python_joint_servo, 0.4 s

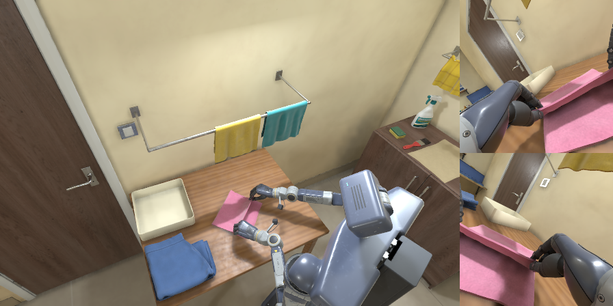R joints 65 40 -100 83 55 -6 -7, 577 -119 840, 46 37 -81, 76 30 57, 0, tips 16 41 125, 22 55 127, 2 49 126, -13 47 122, -27 49 110. L joints -67 -3 26 93 -68 -56 86, 502 70 841, 59 5 -81, -76 -30 -58, 0, tips 15 -38 126, 21 -53 126, 3 -51 127, -12 -47 122, -28 -49 109. Torso joints 597. Base. Camera 14 606 2159, 50 -48 -72, -70 -72 0
right.servo_j([1.128, 0.690, -1.742, 1.442, 0.963, -0.100, -0.128])
right.gripper.move(0.000)
right.move_thumb(0.016, 0.041, 0.125)
right.move_index(0.022, 0.055, 0.127)
right.move_middle(0.002, 0.049, 0.126)
right.move_ring(-0.013, 0.047, 0.122)
right.move_little(-0.027, 0.049, 0.110)
left.servo_j([-1.165, -0.045, 0.461, 1.618, -1.178, -0.970, 1.494])
left.gripper.move(0.000)
left.move_thumb(0.015, -0.038, 0.126)
left.move_index(0.021, -0.053, 0.126)
left.move_middle(0.003, -0.051, 0.127)
left.move_ring(-0.012, -0.047, 0.122)
left.move_little(-0.028, -0.049, 0.109)
torso.move(0.597)
base.move(0.000, 0.000, 0.000)

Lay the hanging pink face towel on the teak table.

right.servo_j([1.228, 0.752, -1.926, 1.453, 1.005, 0.022, -0.114])
right.move_thumb(0.021, 0.081, 0.103)
right.move_index(0.019, 0.029, 0.115)
right.move_middle(0.006, 0.037, 0.119)
right.move_ring(-0.013, 0.048, 0.122)
left.servo_j([-1.210, -0.076, 0.394, 1.577, -1.227, -1.048, 1.621])
left.move_thumb(0.021, -0.080, 0.103)
left.move_index(0.019, -0.029, 0.115)
left.move_middle(0.005, -0.036, 0.119)
left.move_little(-0.027, -0.049, 0.109)
